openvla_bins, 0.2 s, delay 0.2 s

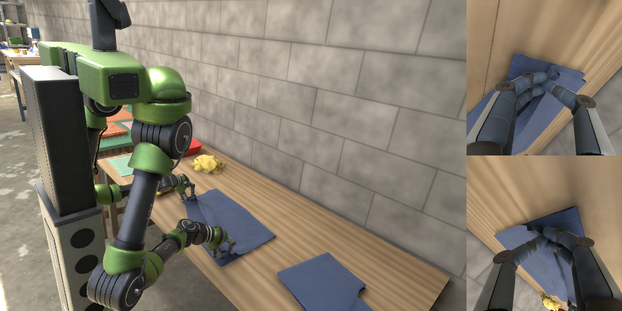R -25 379 1182, 35 65 67, -88 47 1, 0, tips 0 -5 141, 12 7 145, -12 6 145. L -212 212 1541, 35 65 67, 40 -76 52, 0, tips 0 6 142, 12 -5 144, -12 -6 144. Base. Camera 850, 7 -92 -39

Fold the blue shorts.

123 131 125 118 123 137 0 128 128 128 128 128 128 128 128 128 126 130 128 118 125 138 0 128 128 128 128 128 128 128 128 128 128 128 128
